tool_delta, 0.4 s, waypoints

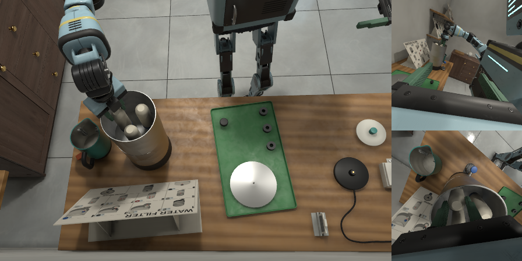R -296 822 389, -1 100 0, 68 1 74, 39. L 407 679 627, -99 9 -11, -12 -12 99, 110. Base. Camera 1148, -6 93 36, 100 6 0

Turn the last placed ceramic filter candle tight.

R502499501500500505461 L500499500500500500500 B500499500
